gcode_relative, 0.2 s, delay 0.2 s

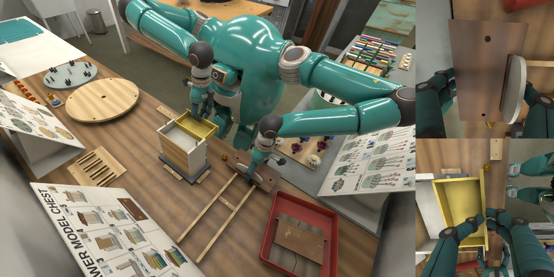R 339 59 179, -1 -1 -100, -100 -4 1, 1, tips 0 -9 145, 12 8 147, -12 9 146. L 304 305 31, 0 1 -100, 100 0 0, 99, tips 0 59 146, 12 -57 147, -12 -56 147. Base. Camera 728 418 668, -50 -42 -76, -66 75 1

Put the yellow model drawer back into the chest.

T1 G91 G1 X0.0 Y0.0 Z0.0 A0.0 B0.0 C0.0 S0.2
T2 G91 G1 X0.0 Y0.0 Z0.0 A0.0 B0.0 C0.0 S83.7
